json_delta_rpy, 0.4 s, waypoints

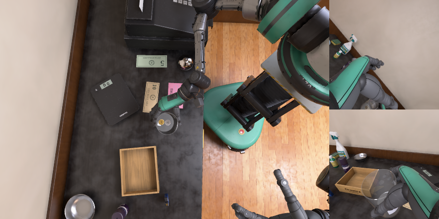R 523 -226 173, 52 42 -75, 73 -67 13, 85, tips 15 -9 124, 21 90 126, 4 92 126, -13 88 122, -28 84 109. L 498 59 517, -5 -100 -5, -100 4 1, 96, tips 15 12 123, 21 -106 124, 4 -106 125, -13 -107 122, -28 -104 102. Camera 586 -147 1005, -11 -14 -98, -74 67 -1

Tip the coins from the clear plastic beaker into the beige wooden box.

{"right": {"position": {"x": 36.9, "y": -2.8, "z": 3.5}, "rotation": {"roll": -9.6, "pitch": 1.3, "yaw": 1.7}, "grip": 0.73, "thumb": {"thumb_x": -0.7, "thumb_y": 19.0, "thumb_z": 3.7}, "index": {"index_x": -0.2, "index_y": -12.6, "index_z": 0.1}, "middle": {"middle_x": 0.3, "middle_y": -13.2, "middle_z": -1.2}, "ring": {"ring_x": 0.2, "ring_y": -3.0, "ring_z": 0.0}, "little": {"little_x": 0.0, "little_y": 0.0, "little_z": 0.5}}, "left": {"position": {"x": -0.1, "y": 0.2, "z": 0.3}, "rotation": {"roll": 0.0, "pitch": -0.1, "yaw": 0.0}}}
